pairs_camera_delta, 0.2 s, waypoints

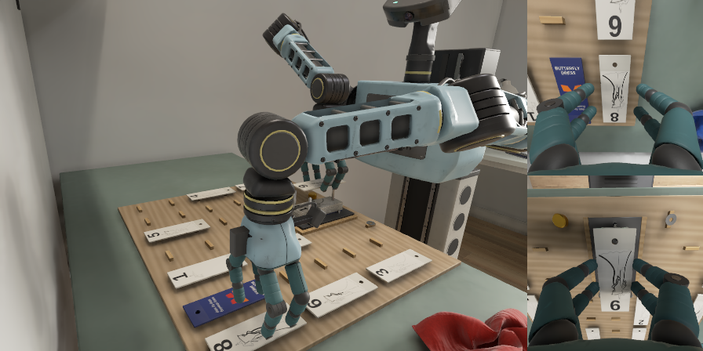R 142 13 787, -3 95 31, 54 28 -79, 44, tips 19 -30 131, 19 30 131, -19 30 131, -19 -30 131. L 1 174 429, -3 95 31, 54 28 -80, 55, tips 19 36 131, 19 -36 131, -19 -35 131, -19 36 131. Base. Camera 357, 3 -95 -31

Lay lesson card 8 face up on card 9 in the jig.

R: position x=+1 y=+3 z=+1 rotation rx=+0.0 ry=+0.0 rz=-0.1 grip=-15 thumb thumb_x=+0 thumb_y=+5 thumb_z=-1 index index_x=+0 index_y=-8 index_z=-2 middle middle_x=+0 middle_y=-8 middle_z=-2 ring ring_x=+0 ring_y=+7 ring_z=-1 | L: position x=+0 y=+0 z=+0 rotation rx=-0.1 ry=+0.0 rz=+0.0 grip=+1 thumb thumb_x=+0 thumb_y=+0 thumb_z=+0 index index_x=+0 index_y=+0 index_z=+0 middle middle_x=+0 middle_y=+0 middle_z=+0 ring ring_x=+0 ring_y=+0 ring_z=+0 | base forward=+0 left=+0 turn_left=+0.0
